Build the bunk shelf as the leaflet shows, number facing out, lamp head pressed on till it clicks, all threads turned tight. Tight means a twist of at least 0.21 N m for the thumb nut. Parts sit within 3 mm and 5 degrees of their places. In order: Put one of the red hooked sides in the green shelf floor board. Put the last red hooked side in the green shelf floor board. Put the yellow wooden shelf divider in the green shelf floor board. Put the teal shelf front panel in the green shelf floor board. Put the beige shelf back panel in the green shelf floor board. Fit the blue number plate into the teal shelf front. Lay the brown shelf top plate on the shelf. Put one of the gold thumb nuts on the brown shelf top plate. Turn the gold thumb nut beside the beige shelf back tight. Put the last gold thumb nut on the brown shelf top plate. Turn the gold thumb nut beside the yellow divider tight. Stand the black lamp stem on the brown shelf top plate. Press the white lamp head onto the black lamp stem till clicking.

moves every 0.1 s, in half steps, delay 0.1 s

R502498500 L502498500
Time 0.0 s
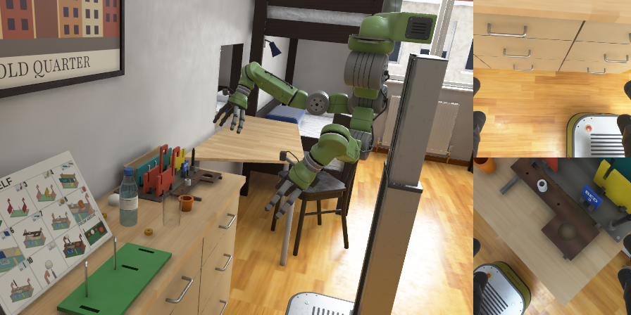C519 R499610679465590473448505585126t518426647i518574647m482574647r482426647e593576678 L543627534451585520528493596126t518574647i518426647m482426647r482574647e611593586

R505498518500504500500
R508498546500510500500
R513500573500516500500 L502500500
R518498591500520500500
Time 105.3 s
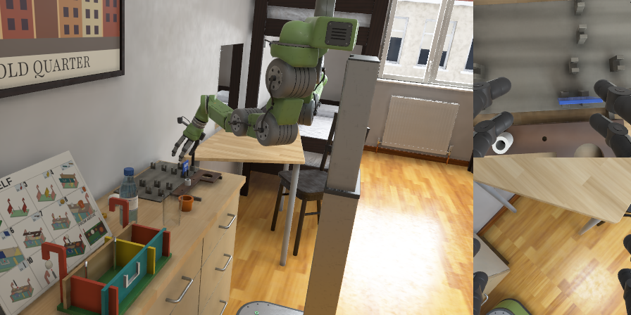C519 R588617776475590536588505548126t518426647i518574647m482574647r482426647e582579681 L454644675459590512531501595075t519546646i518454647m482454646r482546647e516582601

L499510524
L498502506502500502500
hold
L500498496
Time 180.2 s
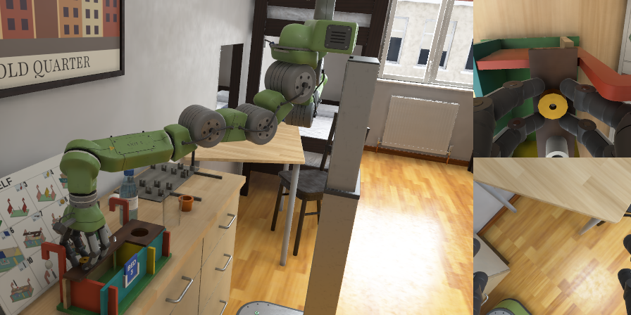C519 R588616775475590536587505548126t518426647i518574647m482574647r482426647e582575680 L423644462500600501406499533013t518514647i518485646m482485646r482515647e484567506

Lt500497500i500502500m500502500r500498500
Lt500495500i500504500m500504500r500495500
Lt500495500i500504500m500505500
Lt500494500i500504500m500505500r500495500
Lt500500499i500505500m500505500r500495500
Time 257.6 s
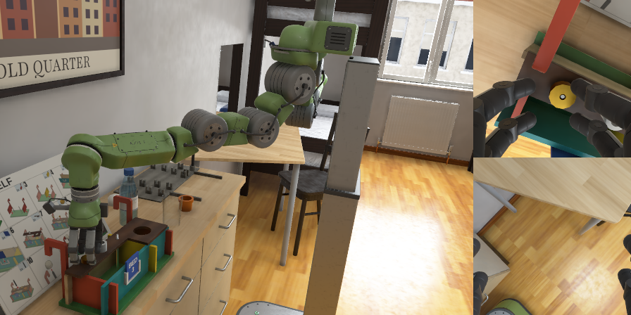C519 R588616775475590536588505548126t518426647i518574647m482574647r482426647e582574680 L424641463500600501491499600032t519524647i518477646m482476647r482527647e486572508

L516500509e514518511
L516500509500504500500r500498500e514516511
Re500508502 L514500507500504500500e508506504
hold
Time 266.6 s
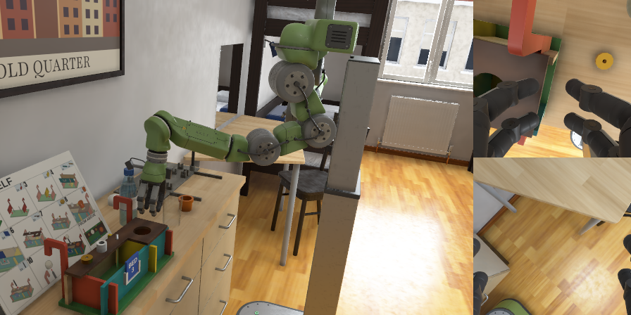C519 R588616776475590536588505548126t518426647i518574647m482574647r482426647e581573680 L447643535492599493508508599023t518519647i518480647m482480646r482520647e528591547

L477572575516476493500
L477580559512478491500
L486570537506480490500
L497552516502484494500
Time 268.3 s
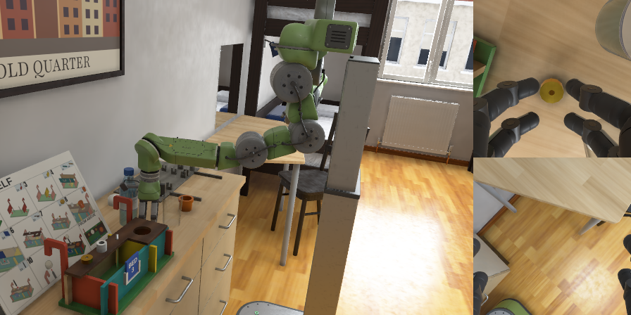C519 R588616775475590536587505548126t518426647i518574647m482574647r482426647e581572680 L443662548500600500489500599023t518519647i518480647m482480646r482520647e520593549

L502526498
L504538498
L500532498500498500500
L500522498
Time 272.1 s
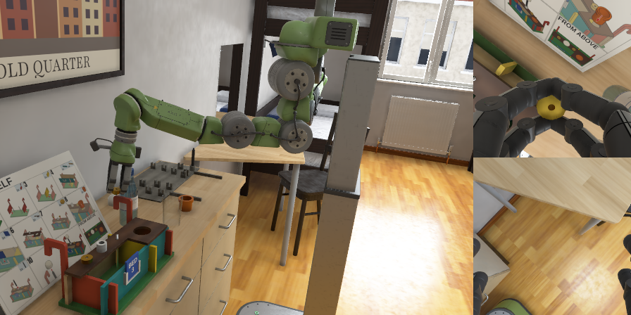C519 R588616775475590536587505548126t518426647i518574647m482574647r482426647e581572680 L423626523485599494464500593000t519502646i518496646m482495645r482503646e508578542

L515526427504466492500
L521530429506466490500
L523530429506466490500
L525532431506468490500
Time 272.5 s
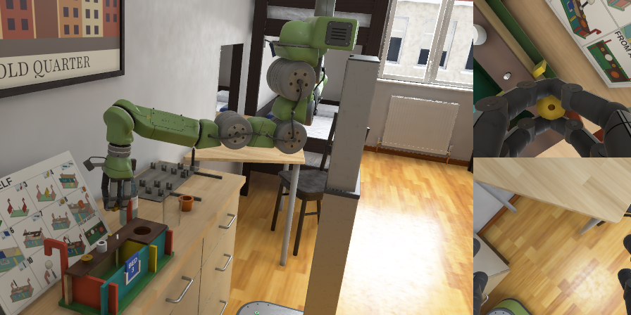C519 R588616775475590536587505548126t518426647i518574647m482574647r482426647e581572680 L427632506494600497439499579000t519502646i518496646m482495645r482503646e503576534

L525532439506472490500
L522526453504478492500
L517518469502484496500
L511508484500492498500
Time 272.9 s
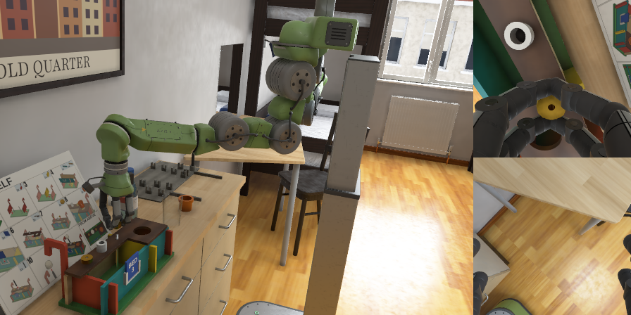C519 R587616775475590536587505548126t518426647i518574647m482574647r482426647e581572680 L432638496500600500426500568000t519502646i518496646m482495645r482503646e501576529

hold
L500498500
hold
hold
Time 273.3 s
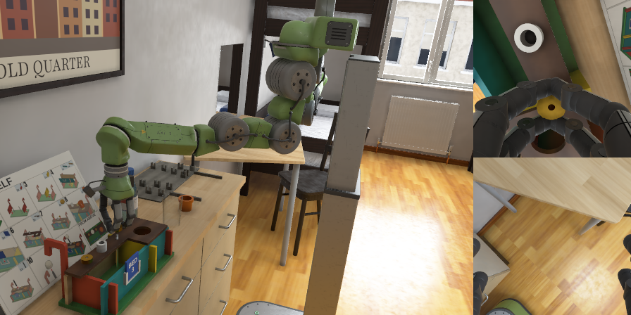C519 R588616775475590536588505548126t518426647i518574647m482574647r482426647e581572680 L432639495501600500426500567000t519502646i518496646m482495645r482503646e501576529

hold
hold
L504498500
hold
L504498500
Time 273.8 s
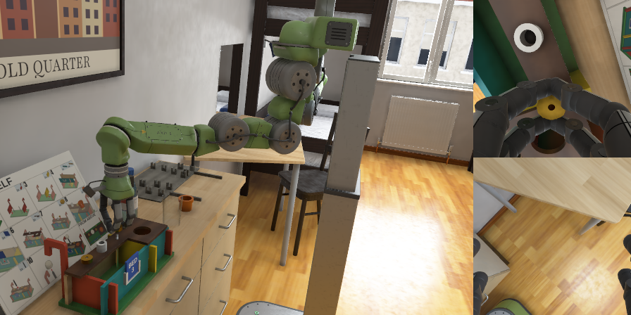C519 R588616775475590536587505548126t518426647i518574647m482574647r482426647e581572680 L432639495501600500426500567000t519502646i518496646m482495645r482503646e501576529

hold
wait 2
L500502498
L500506498
L500508500
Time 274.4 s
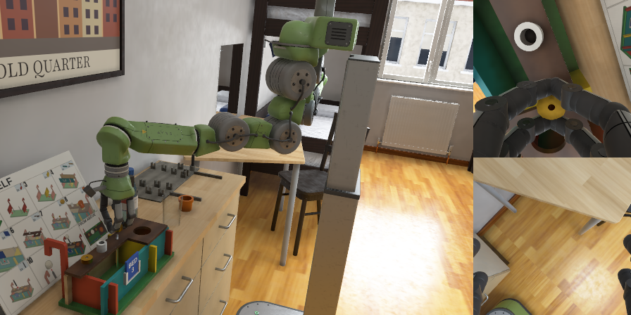C519 R588616775475590536587505548126t518426647i518574647m482574647r482426647e581572680 L432639495501600500426501567000t519502646i518496646m482495645r482503646e501576529

L500508500
L500510500
L500510500
L502510500
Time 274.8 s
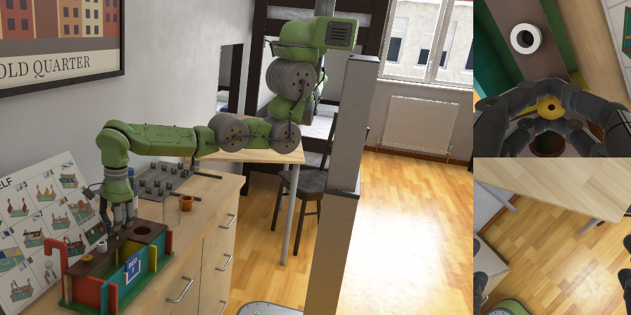C519 R588616775475590536587505548126t518426647i518574647m482574647r482426647e581572680 L432641495501600500426501567000t519502646i518496646m482495645r482503646e501577529

L502510498
L502510498
L502508498
L502506500
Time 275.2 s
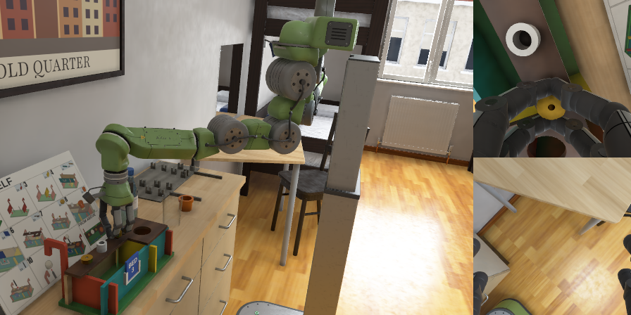C519 R588616775475590536587505548126t518426647i518574647m482574647r482426647e581572680 L432643495501600500426500567000t519503646i518496646m482495645r482502646e501578529

L502504498
hold
hold
L500500498
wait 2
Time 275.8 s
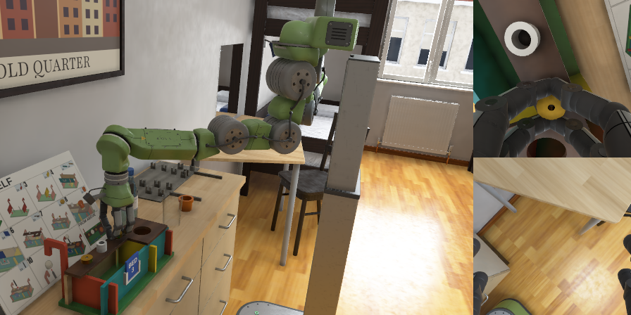C519 R588616775475590536587505548126t518426647i518574647m482574647r482426647e581572680 L432644496500600500426500567000t519502646i518496646m482495645r482502646e501578529

hold
Lt499492497i500512494
Lt499496498i500508496m500507497r500493496
Lt499505500i500497499m500498500r500504500
Lt499512501i500489501m500491501r500512501
Lt499514501i500487501m500489501r500514501
Lt499512500i500487501m500489501r500513501
Lt500504500i500494501m500494501
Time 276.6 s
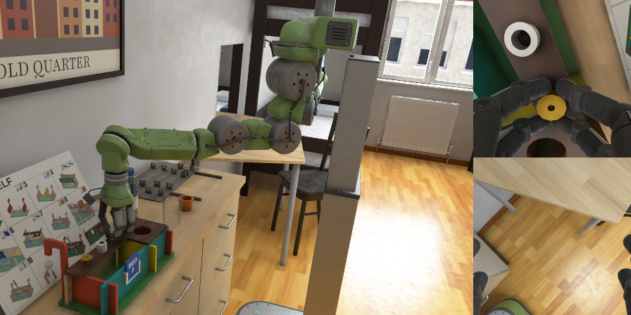C519 R588616775475590536587505548126t518426647i518574647m482574647r482426647e581572680 L432644495501600500426500567012t518515646i518487646m482486646r482513646e501578529

Li500499500m500499500r500501500
Lt500498500m500501500r500498500
Lt500498500i500502500m500502500
hold
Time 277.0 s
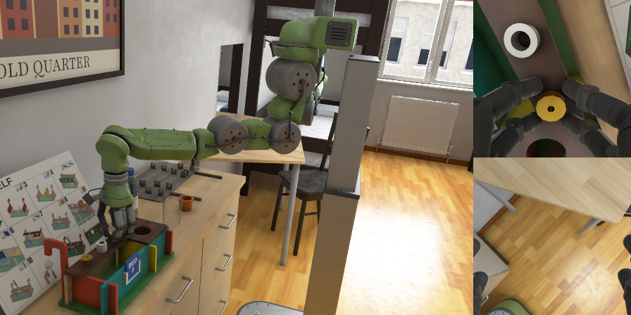C519 R588616775475590536588505548126t518426647i518574647m482574647r482426647e581572680 L432644495501600500426500567017t518516646i518483647m482483647r482516646e501578529

Lr500499500
Lt500499500i500501500m500501500r500499500
Li500501500m500501500
L502502500
L502502500500498502500
hold
L502498498
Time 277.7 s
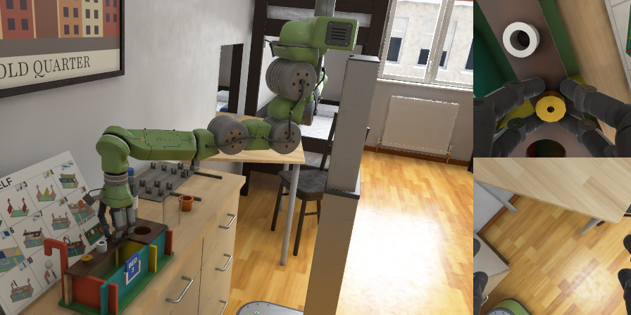C519 R588616775475590536587505548126t518426647i518574647m482574647r482426647e581572680 L432644496500600500425500566013t518514646i518485647m482485647r482515646e501578529

hold
Lt500499500i500503500m500502500r500498500
Lt500496500i500505500m500505500r500495500
Li500506500m500505500
Lt500496500i500506500m500505500r500495500
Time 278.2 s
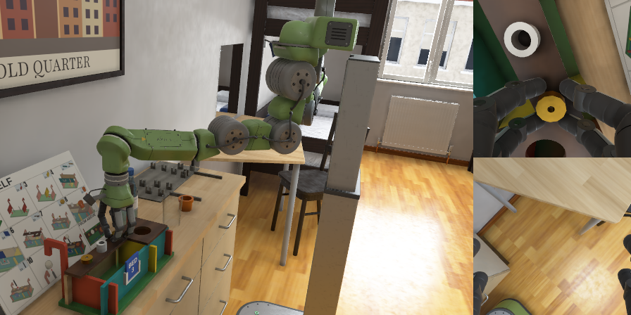C519 R588616775475590536587505548126t518426647i518574647m482574647r482426647e581572680 L432644495500600500425500566008t518512646i518488647m482488647r482512647e501578529

Lt500496500i500506500m500506500r500495500
Lt500496501i500505500m500506500r500495500
L502498498502502500500t500496500r500495499
L502498498502514500500t500498499i500505498m500505498
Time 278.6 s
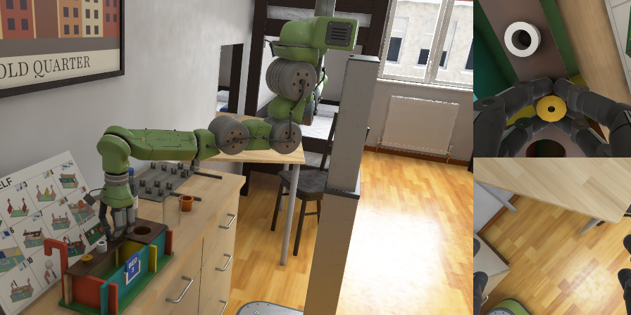C519 R588616775475590536587505548126t518426647i518574647m482574647r482426647e581572680 L432644495500600500425500566000t518508647i518493648m482491648r482508647e501578529

L500496498500532500500t500492496i500514493m500514493r500487494
L500496500500564500500t500488494i500520490m500520490r500482491
L500496500500592500500t500488494i500520490m500520490r500481491
L500494498500608502500t500487493i500522488m500518490r500482490
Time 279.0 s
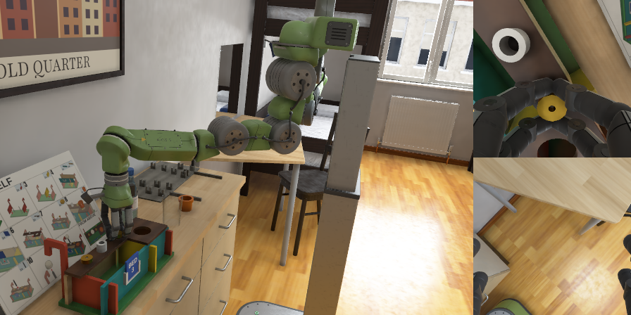C519 R588616775475590536587505548126t518426647i518574647m482574647r482426647e581572680 L432644495500600500444500583000t519506646i518494647m482497646r482504646e501579529

L500494500500612502500t499489494i500522488m500519489r500480489
L500494500500612502500t499488494i500522487m500520488r500479488
L500494500500610500500
L500494500500610500500
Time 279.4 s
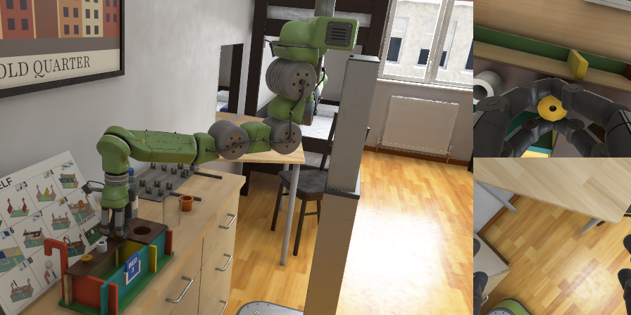C519 R587616775475590536587505548126t518426647i518574647m482574647r482426647e581572680 L432644495500600500531500595000t519502645i518496647m482498645r482504646e501583529

L500494500500612502500
L500494500502612502500
L500494500500610500500
L502494500500610500500
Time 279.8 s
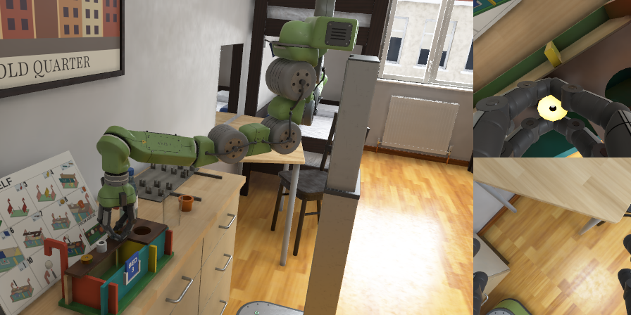C519 R587616775475590536587505548126t518426647i518574647m482574647r482426647e581572680 L432644495500600500586500552000t519502645i518496647m482498645r482504646e501585529

L502494500500610500500
L502494500500612500500
L502494500500612500500
L502494500500612500500
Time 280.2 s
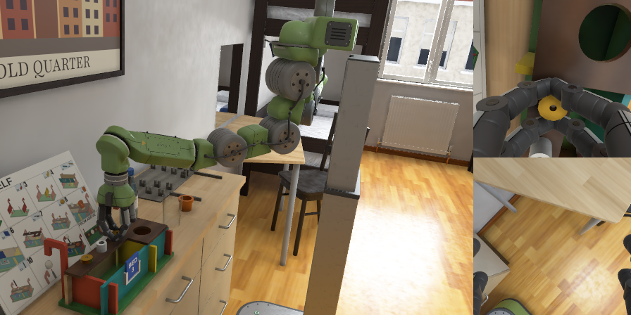C519 R587616775475590536588505548126t518426647i518574647m482574647r482426647e581572680 L432644495500600500596500473000t519502645i518496647m482498645r482504646e501588529

L502494498500610500500
L502494498500610500500
L502494498502610500500i500524486
L502494498502612500500
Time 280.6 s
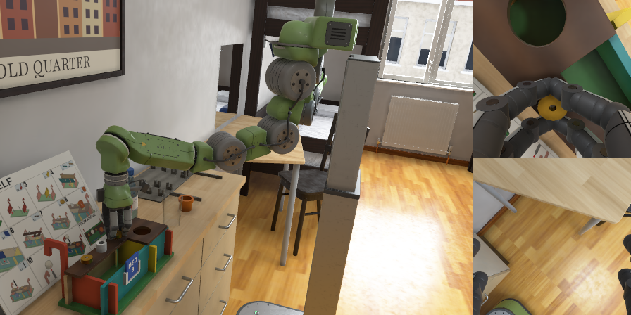C519 R588616775475590536588505548126t518426647i518574647m482574647r482426647e581572680 L432644496500600500538500407000t519502645i518496647m482498645r482504646e501591528

L502494498500612502500
L502494500500612502500
L502494500500610500500
L502494498500610500500
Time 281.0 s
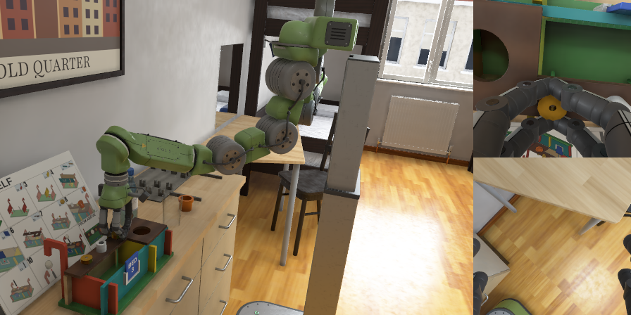C519 R587616775475590536588505548126t518426647i518574647m482574647r482426647e581572680 L432644495500600501467501406000t519502645i518496647m482498645r482504646e501593528

L502494498500610502500
L502494500500612502500
L502494500500606502500
L502494500500570500500
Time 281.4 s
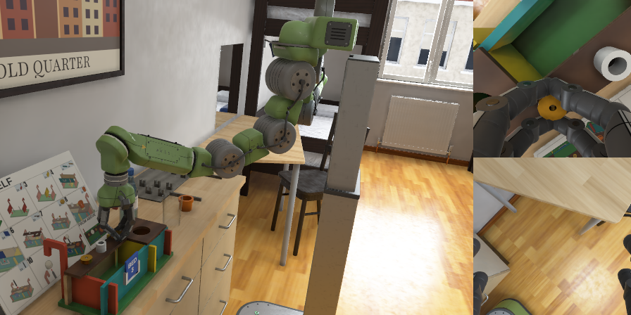C519 R587616775475590536587505548126t518426647i518574647m482574647r482426647e581572680 L432644495500600501405500468000t519502645i518496647m482498645r482505646e500596528

L502494500500528500500
hold
hold
L502498500500500500500
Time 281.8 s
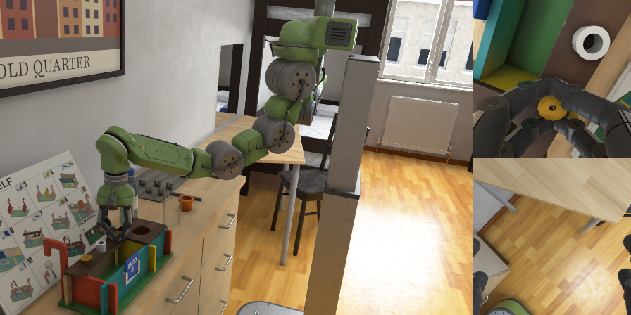C519 R587616775475590536587505548126t518426647i518574647m482574647r482426647e581572680 L432644495500600501401500490000t519502645i518496647m482498645r482504646e500597528

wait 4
Lt499492495i500519489m500516491r500482490
Lt499502499i500505495m500502497r500496496
Lt499511501i500491499m500489501r500508500
Lt499514502i500486501m500485502r500512501
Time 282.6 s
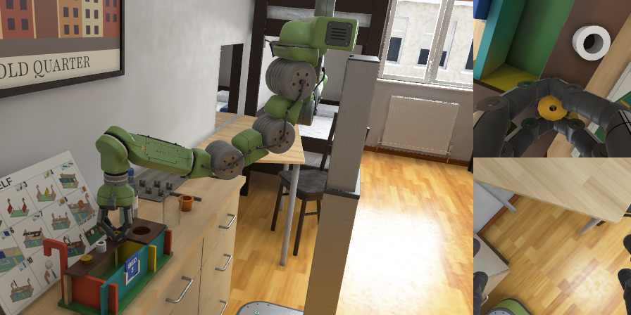C519 R588616775475590536587505548126t518426647i518574647m482574647r482426647e581572680 L432645495500600501401501490000t519504644i518496646m482498645r482505645e500597528

Lt499514502i500485502m500483502r500514502
L504498500500498500500t500507501m500490501r500509501
L504500500500468500500t500501500i500498500m500497500r500502500
L502498498500428500500t500498500i500502500m500502500
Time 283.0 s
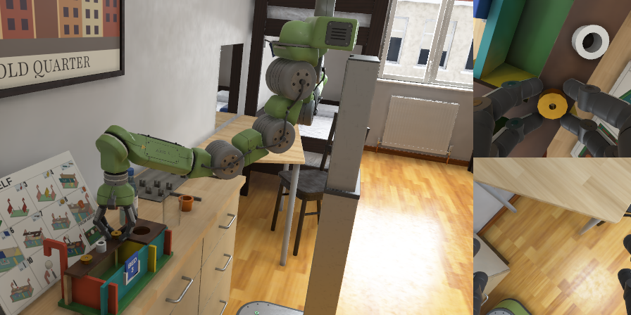C519 R588616775475590536588505548126t518426647i518574647m482574647r482426647e581572680 L432644496500600500401500489020t518518646i518482647m482482646r482517647e500597528

L500498498500402500500r500498500
L502498498500396500500t500498500i500502500r500498500
L502500500500394500500
L502498500500394500500i500501500m500501500
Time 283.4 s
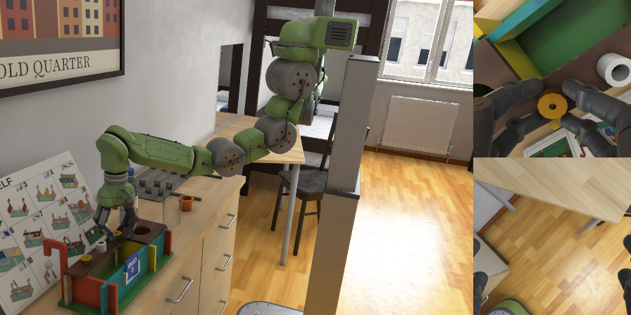C519 R587616775475590536588505548126t518426647i518574647m482574647r482426647e581572680 L432644495500600500433500426016t518516646i518484647m482484646r482516647e500593528

L502498500500394500500t500499500i500501499m500501500r500499500
L502500498500396500500m500501500
L502500498500396500500i500501500
L502498498500394500500
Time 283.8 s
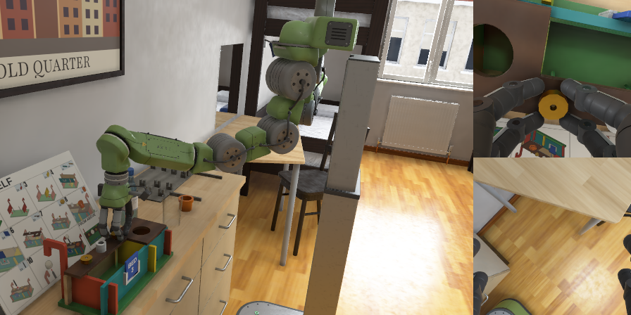C519 R588616775475590536588505548126t518426647i518574647m482574647r482426647e581572680 L432644495500600500504500400013t518515646i518485646m482485646r482515647e501590529

L502498500500394500500
L502498500502394500500e500490500
L502500500502394500500
L502498498500396500500
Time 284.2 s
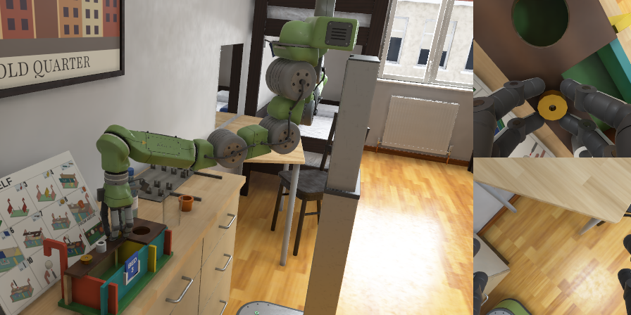C519 R588616775475590536588505548126t518426647i518574647m482574647r482426647e581572680 L432644496500600500567500426013t518515646i518485647m482485646r482515647e501588529

L502498498500396500500
L502498498500394500500
L502500498500394500500
L502500500500396500500
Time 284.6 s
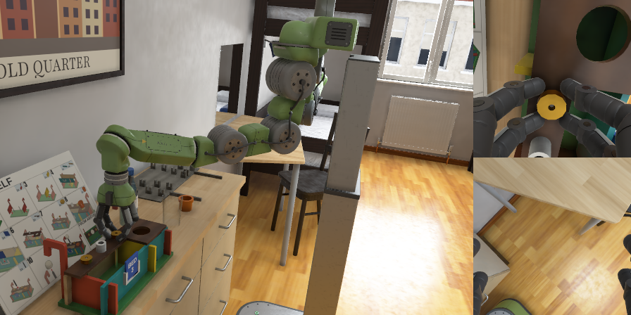C519 R588616775475590536588505548126t518426647i518574647m482574647r482426647e581572680 L432644495500600500600500494013t518515646i518485647m482485646r482515647e501585529

L502500500500396500500
L502498498500394500500e500490500
L502498498500394500500
L502498498500396500500
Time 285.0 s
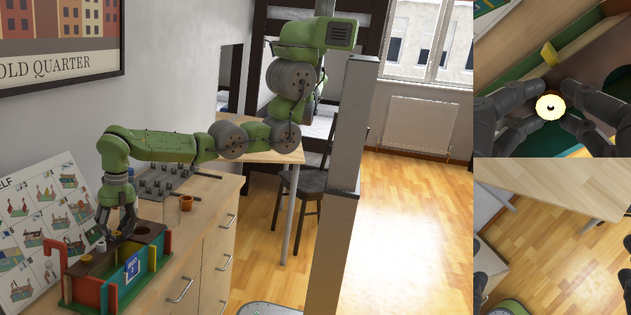C519 R588616775475590536587505548126t518426647i518574647m482574647r482426647e581572680 L432644496500600500576500566013t518515646i518485647m482485646r482515647e501582529

L502498500500394500500
L502498500500394500500e500492500
L502498498500394500500e500500500
L500498498500394500500
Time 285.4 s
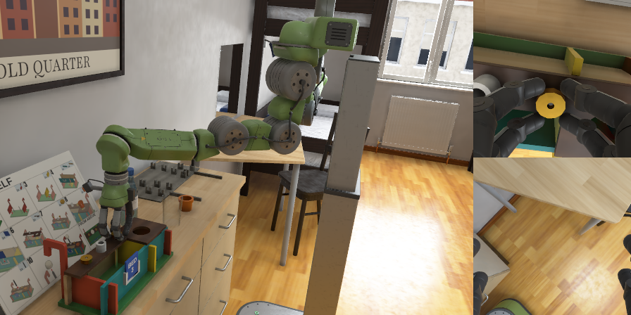C519 R588616775475590536587505548126t518426647i518574647m482574647r482426647e581572680 L432644496500600500508500600013t518515646i518485647m482485646r482515647e501579529

L500498498500394500500
L502500500500396500500
L504500500500426500500
L504500500500468500500
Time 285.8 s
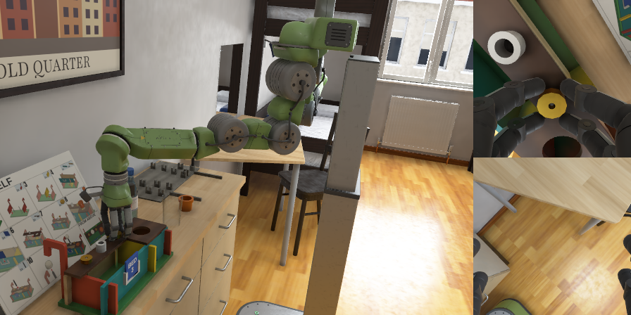C519 R587616775475590536587505548126t518426647i518574647m482574647r482426647e581572680 L432644495500600501436500577013t518515646i518485647m482485646r482515647e501576529

hold
hold
Lt500497500i500505500m500503500r500496500
Lt500496500i500506500m500504500r500495500
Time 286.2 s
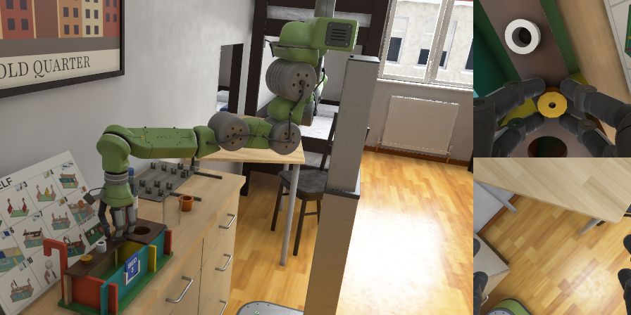C519 R588616775475590536587505548126t518426647i518574647m482574647r482426647e581572680 L432644496500600500426500567011t518514646i518486647m482486646r482514647e501575529

Lt500496500i500506500m500505500r500495500
Lt500501500i500506499m500505500r500495500
Li500507499m500505500r500495500
Lm500505500r500495500
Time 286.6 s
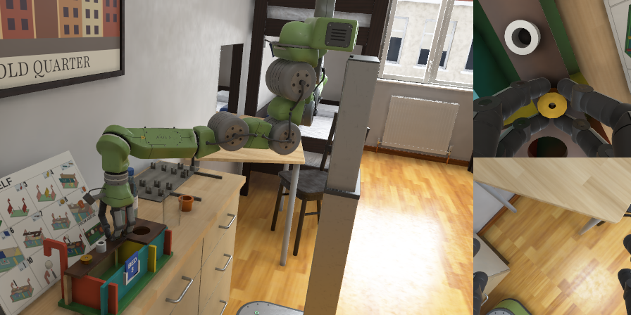C519 R587616775475590536587505548126t518426647i518574647m482574647r482426647e581572680 L432644495500600500426500567005t519512647i518491647m482491647r482509647e501575529

Lt500499500i500503499m500501500r500499500
Lt500494498i500509495m500507496r500492496
Lt500491497i500513494m500510495r500489494
Li500513494m500510495r500489494
L500498500500504500500t500493498i500514494m500512495r500487494
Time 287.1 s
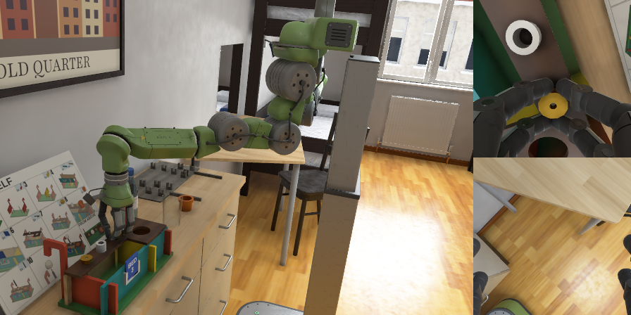C519 R587616775475590536587505548126t518426647i518574647m482574647r482426647e581572680 L432644495500600500426500567000t519509645i518494646m482494646r482506646e501576529

L502500500500518500500t500492497i500516492m500514493r500485493
L502500502500540502500t500491496i500518491m500517492r500482491
L502500502500572502500t500489494i500520489m500519490r500480489
L502500502500598500500t499489495i500521489m500519490r500480489
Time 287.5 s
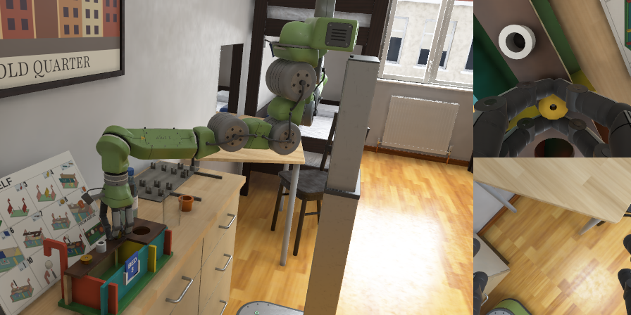C519 R587616775475590536587505548126t518426647i518574647m482574647r482426647e581572680 L432644495500600500441500581000t519505644i518497645m482497644r482503645e501577529

L502498502500610500500t499490495i500520488r500480489
L502498502500612500500
L502498502500612500500i500520488m500519489
L502498502500614500500
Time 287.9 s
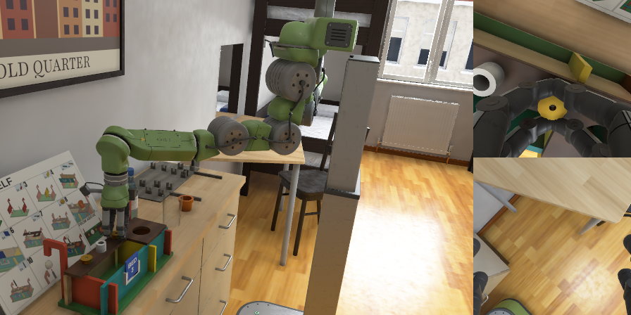C519 R587616775475590536587505548126t518426647i518574647m482574647r482426647e581572680 L432644495500600500506500600000t519504644i518498645m482497645r482502645e501579529

L504498502502614500500
L504498502502612500500
L504498500500612502500m500520489
L504498502500612502500
